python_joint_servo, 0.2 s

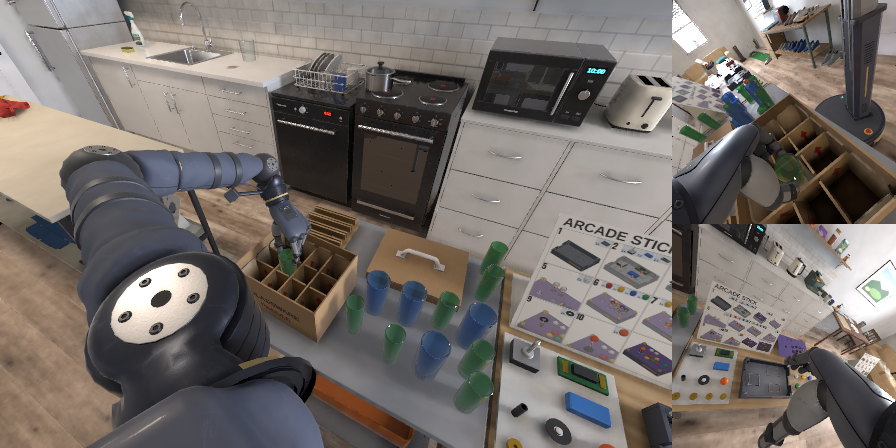R joints 109 57 -68 122 -95 100 -118, 451 -216 1270, 0 0 -100, 100 0 0, 96, tips 15 -12 123, 21 106 124, 4 106 125, -13 107 122, -28 104 102. L joints 94 100 -117 86 128 -79 -99, 281 530 932, -16 -3 -99, -23 97 0, 23, tips 15 -20 124, 15 -71 125, 7 -45 63, -10 -42 56, -22 -42 51. Torso joints 756. Base. Head 54 42. Camera 99 69 1474, 43 60 -67, 81 -58 0
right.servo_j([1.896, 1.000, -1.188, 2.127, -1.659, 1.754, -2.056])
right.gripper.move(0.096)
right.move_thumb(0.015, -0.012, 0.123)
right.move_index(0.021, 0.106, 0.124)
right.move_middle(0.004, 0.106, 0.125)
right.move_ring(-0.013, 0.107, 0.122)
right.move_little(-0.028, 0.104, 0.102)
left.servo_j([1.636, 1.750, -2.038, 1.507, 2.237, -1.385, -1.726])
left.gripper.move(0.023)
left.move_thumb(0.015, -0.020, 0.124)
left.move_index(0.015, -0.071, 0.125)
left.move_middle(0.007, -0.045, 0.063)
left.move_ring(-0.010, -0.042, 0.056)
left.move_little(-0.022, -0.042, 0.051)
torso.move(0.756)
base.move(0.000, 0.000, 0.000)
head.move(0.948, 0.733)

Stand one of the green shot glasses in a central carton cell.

left.servo_j([1.615, 1.728, -2.078, 1.489, 2.263, -1.335, -1.767])
left.gripper.move(0.008)
left.move_thumb(0.016, -0.034, 0.122)
left.move_index(0.017, -0.056, 0.122)
left.move_ring(-0.010, -0.041, 0.057)
left.move_little(-0.021, -0.042, 0.050)
head.move(0.946, 0.733)
